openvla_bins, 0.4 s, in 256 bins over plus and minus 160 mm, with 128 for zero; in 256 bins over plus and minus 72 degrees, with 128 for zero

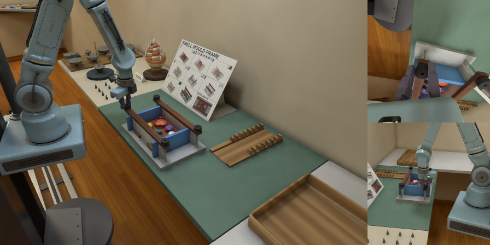R -241 -84 1116, -3 83 55, 47 -48 75, 28. Base. Camera 657, 0 -84 -55

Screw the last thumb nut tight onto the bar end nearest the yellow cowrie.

129 128 127 128 138 134 0 128 128 128
